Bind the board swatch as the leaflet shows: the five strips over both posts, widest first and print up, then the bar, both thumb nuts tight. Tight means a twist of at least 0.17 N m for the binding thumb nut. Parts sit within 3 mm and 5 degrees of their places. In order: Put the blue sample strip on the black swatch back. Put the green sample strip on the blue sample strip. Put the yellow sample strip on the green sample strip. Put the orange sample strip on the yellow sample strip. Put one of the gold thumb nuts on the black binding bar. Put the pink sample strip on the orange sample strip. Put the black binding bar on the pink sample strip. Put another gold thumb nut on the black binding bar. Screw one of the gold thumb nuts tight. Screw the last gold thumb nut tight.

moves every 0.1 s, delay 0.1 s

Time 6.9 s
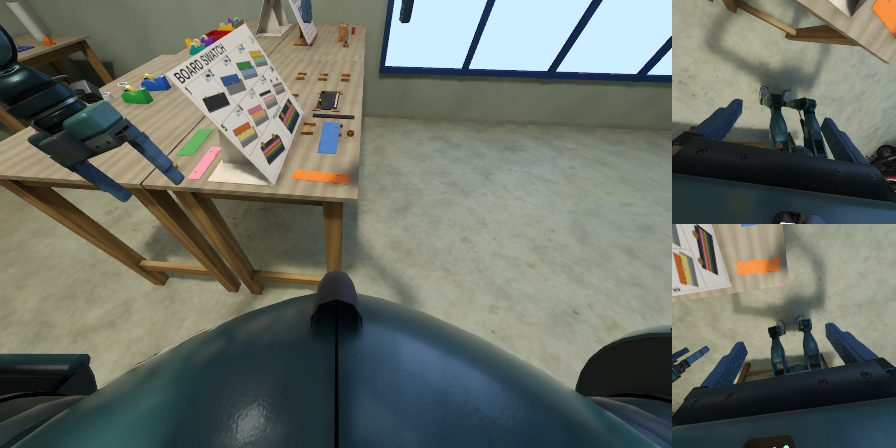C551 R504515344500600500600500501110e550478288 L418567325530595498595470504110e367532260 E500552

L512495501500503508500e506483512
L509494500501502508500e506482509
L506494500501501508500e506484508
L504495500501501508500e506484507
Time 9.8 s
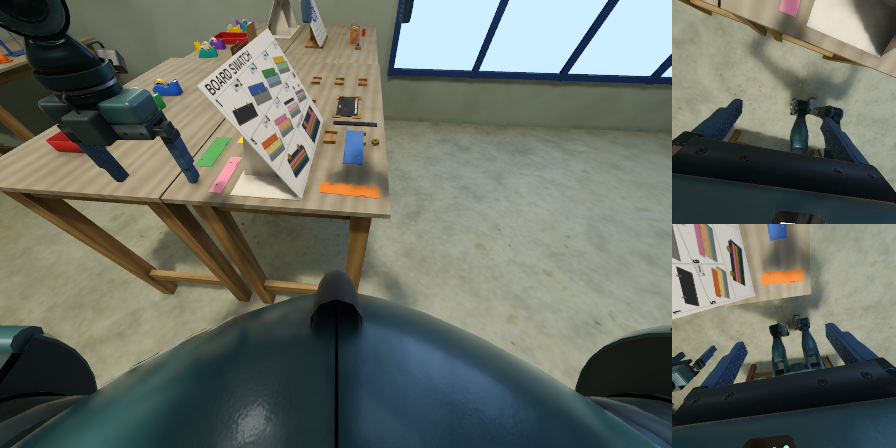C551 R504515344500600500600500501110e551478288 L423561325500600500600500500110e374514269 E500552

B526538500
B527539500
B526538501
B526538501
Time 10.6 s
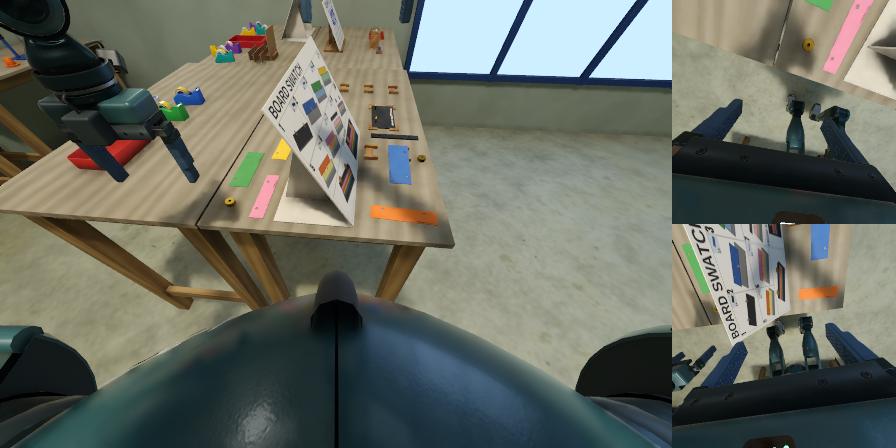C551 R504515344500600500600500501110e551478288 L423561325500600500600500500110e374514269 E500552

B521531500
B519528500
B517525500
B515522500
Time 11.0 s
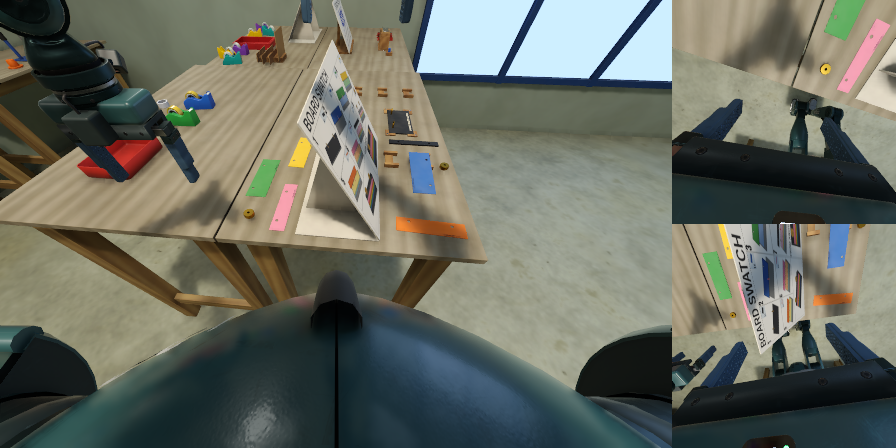C552 R504515344501600500600499501110e551478288 L423561325500600500600500500110e374514269 E500552

B513518500
B510514500
B507511500
B504507500
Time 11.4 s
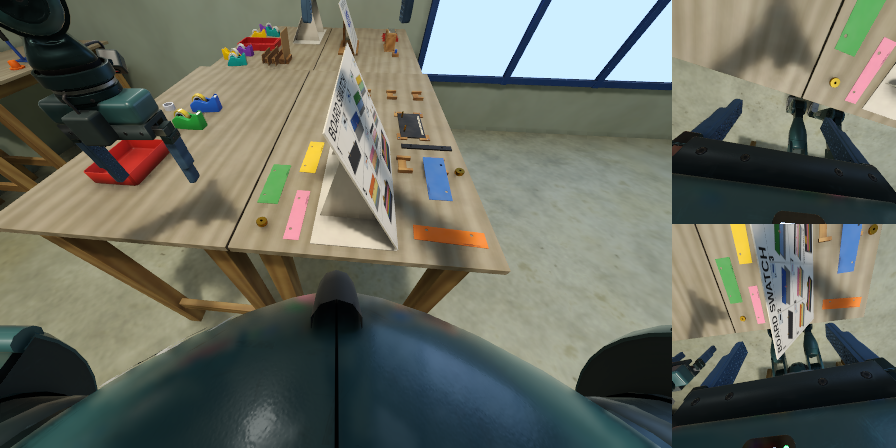C552 R504515344501600500600499501110e551478288 L423561325500600500600500500110e374514269 E500552

hold
hold
hold
R510505503500504500464 L506505507500500500460
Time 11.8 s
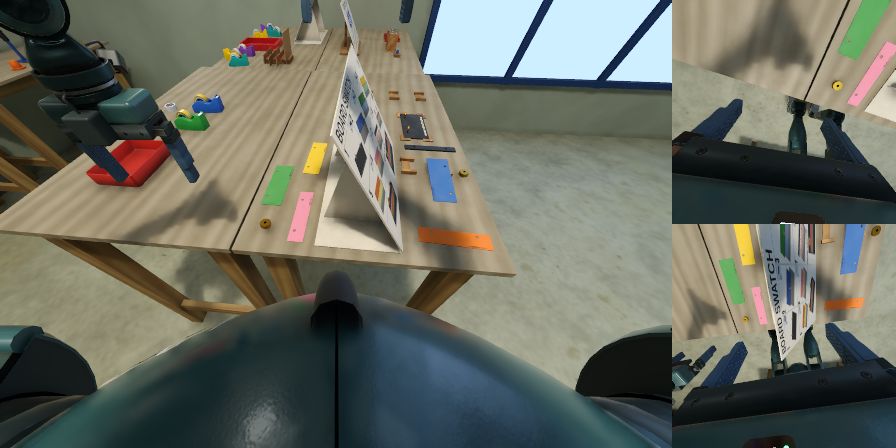C551 R504515344500600500600500501110e550478288 L423561325500600500600500500110e374514269 E500552

R521511508500509500500 L512510516500501500460
R531516512500519500500 L519514525500501500463
R536520513500527500500e528505505 L523517530500501500500
R535521512500532500500e531509507 L526520533500502500500
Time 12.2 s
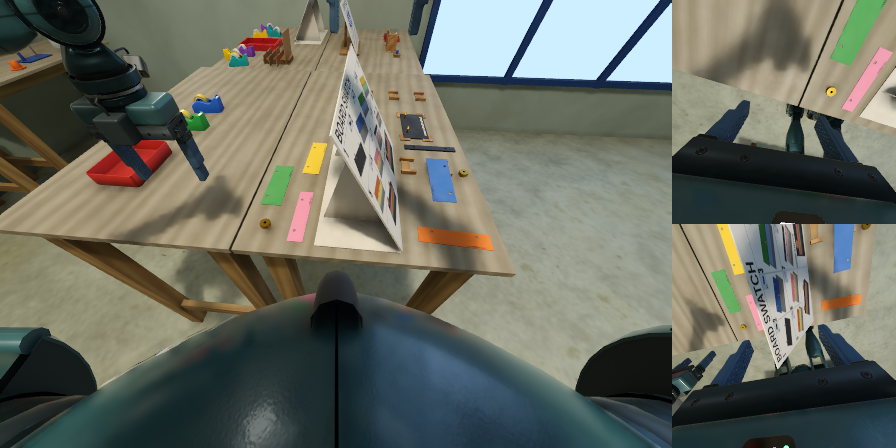C551 R511519347501600500599499486087e556478288 L428565331500600500600500499087e377513276 E500552

R533522512500535500500e529512508 L529522536
R530521511500535500500e524511507 L529523537501502500500
R527520511500535500500e522512506 L528522537501503500500
R524520510500534500500e521513507 L528522536501503499500
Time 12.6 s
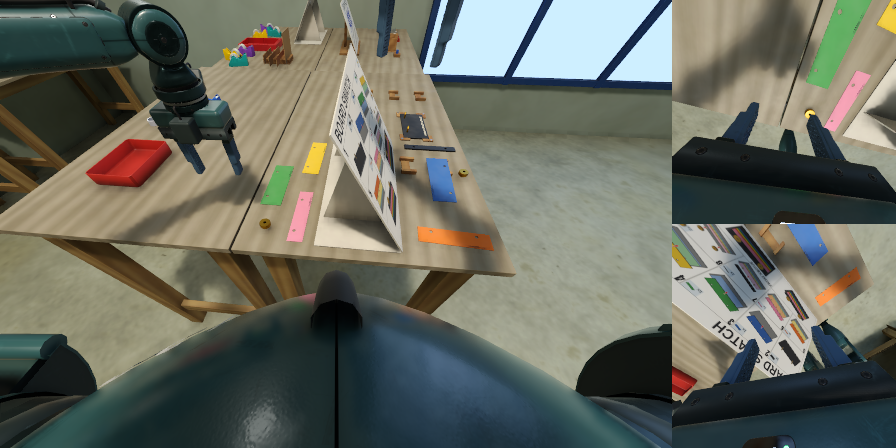C551 R526529352500600500580499440074e569482291 L439574346500600499600500497068e390513291 E500552

R523521509500535500500e519513506 L529522536500502499500
R522521509500535500500e517512505 L526522534500502500500
R521521508500535500500e515512504 L523521530501502500500
R520521508500535500500e514513504 L518519523
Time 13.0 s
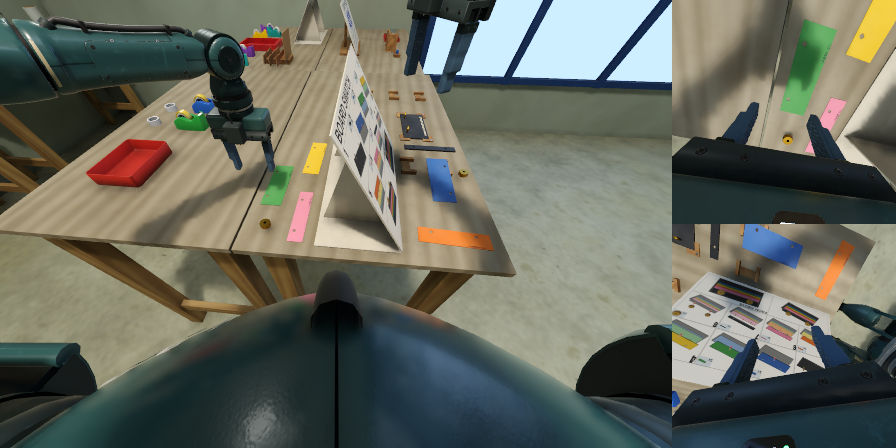C551 R536538356500600500539500408074e577488294 L451584361500600499600500493068e405518304 E500552

R520522508500536500500e514513504 L514518518
R519522508500535500500e513513505 L508516511
R518523508500535500500e513514504 L504514505
R517523507500535500500e512515505 L501508502
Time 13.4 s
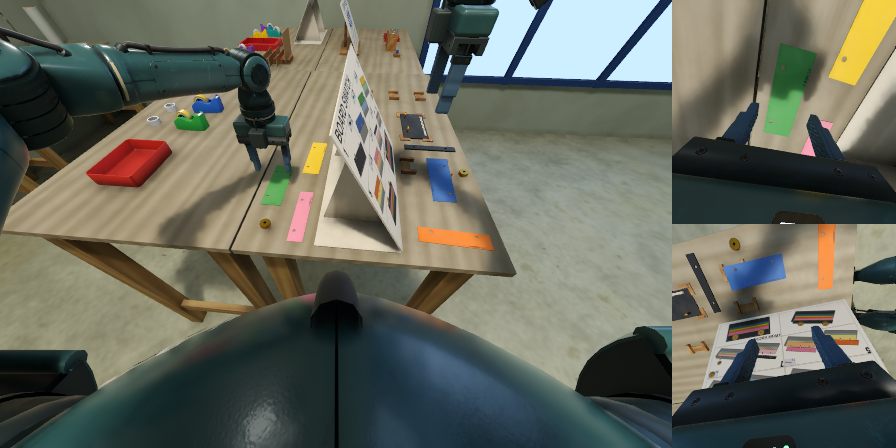C551 R544547360500600499487499401074e583493296 L457591369500600499600500492068e415523309 E500552

R517524507500535499500e511515504
R518525508500535499500e509514504
R517526508500535500500e509515504
R518527508500535500500e509515504
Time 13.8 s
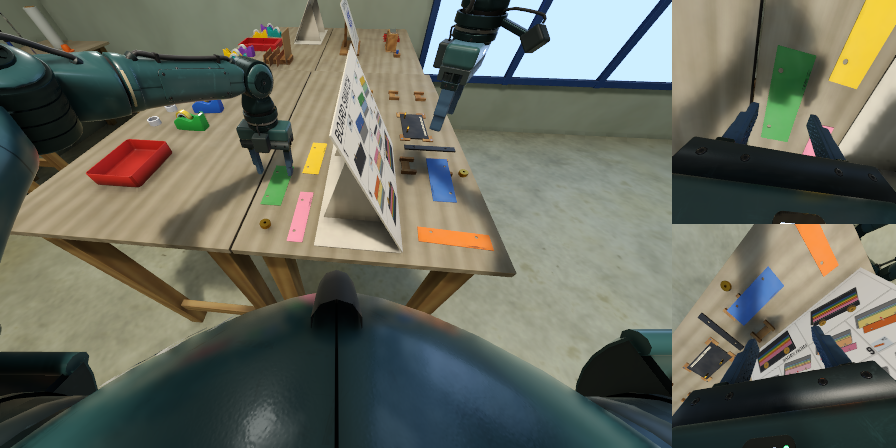C551 R552557363500600499439500420074e588500298 L458593370500600500600500492068e415524310 E500552

R518528509500534500500e509518504
R520531509500535499500e508520505
R520533509501535499500
R520534510501533500500
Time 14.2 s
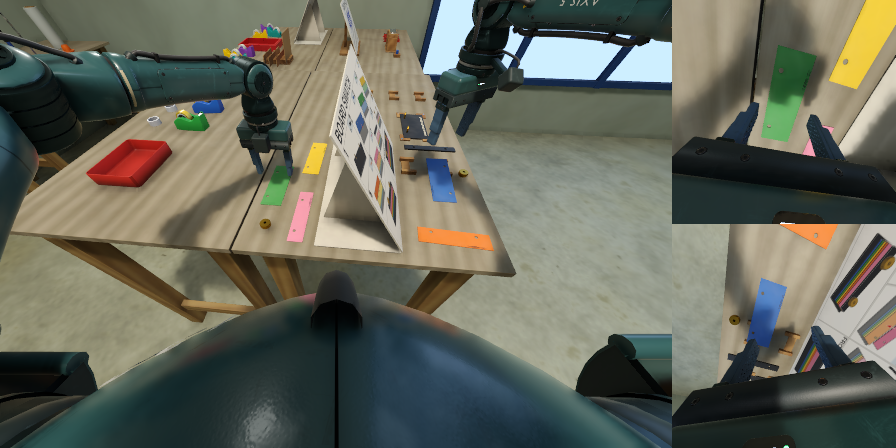C551 R560570367500600499408500462074e592508300 L458593370500600500600500492068e415524310 E500552

R519535509501529500500e506522505
R516533508500521500500e505522504
R512527506500513500500e502517504
R507521504
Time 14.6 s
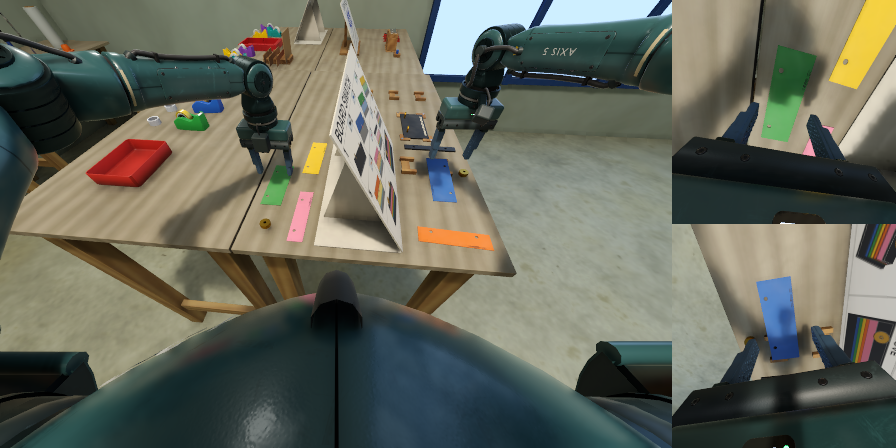C551 R568585371500600500400500503074e594516302 L458593370500600500600500492068e415524310 E500552

R503516501
R501508500
hold
R500500500
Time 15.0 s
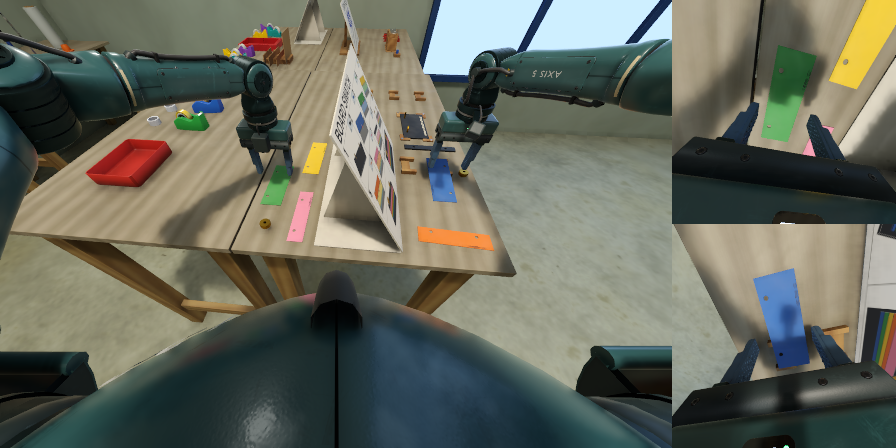C551 R570591372500600500400500508074e594520303 L458593370500600500600500492068e415524310 E500552

hold
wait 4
R499509499505501499500
R498518498509501498500
R499522498508501498500e512509495
